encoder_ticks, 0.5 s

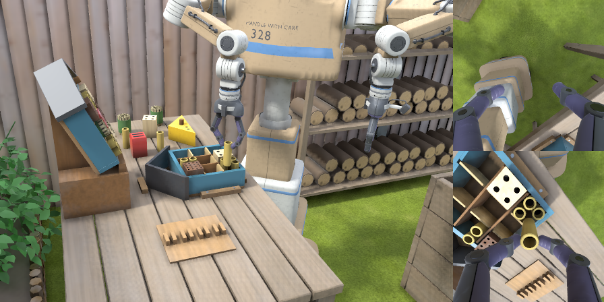R joints 94 2 -113 82 -68 7 89, 393 -88 159, 0 1 -100, 16 99 1, 20, tips 0 -17 146, 0 19 146. L joints 106 54 -119 126 -71 -2 -29, 299 332 190, 0 -1 -100, 99 -15 0, 68, tips 0 42 146, 0 -42 146. Torso joints 612. Base. Camera 1557 205 715, -87 -22 -44, -26 96 4
3121,2072,766,2982,1277,2126,3066,20,0,-17,146,0,19,146,3249,2659,690,3486,1242,2020,1723,68,0,42,146,0,-42,146,612,0,0,2048

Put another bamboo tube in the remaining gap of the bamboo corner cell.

3067,2065,743,2949,1312,2089,3051,5,0,-6,142,0,4,141,3249,2659,690,3486,1242,2020,1723,68,0,43,146,0,-42,146,612,0,0,2048
